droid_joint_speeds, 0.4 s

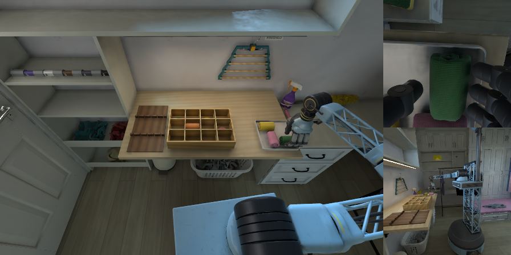R joints 96 92 86 107 88 -87 20, 512 -454 60, 0 0 -100, -99 15 0, 59, tips 0 -43 176, 30 39 178, 0 39 178, -30 39 178. Torso joints 591. Base. Camera 15 192 886, 62 -9 -78, -14 -99 0

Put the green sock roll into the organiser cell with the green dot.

[0.00, 0.00, 0.00, 0.00, 0.00, 0.00, 0.00, 0.91, 0.000, 0.085, -0.028, 0.000, -0.034, -0.010, 0.000, -0.033, -0.010, 0.000, -0.036, -0.010, 0.000, 0.000, 0.000, 0.000]
